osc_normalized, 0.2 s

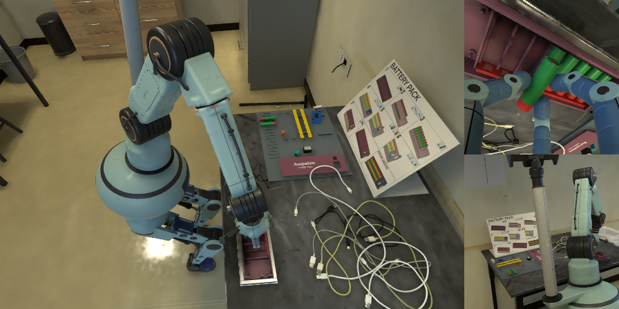R 267 -288 73, 10 17 -98, -2 98 17, 21, tips 0 -21 146, 14 9 145, -15 9 145. Base. Camera 213 -659 880, 1 64 -77, 100 -6 -5

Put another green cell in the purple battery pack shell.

[-0.009, -0.037, -0.041, 0.000, 0.000, 0.000, 0.91, 0.000, 0.000, 0.000, 0.000, 0.000, 0.000, 0.000, 0.000, 0.000, 0.000, 0.000, 0.000]
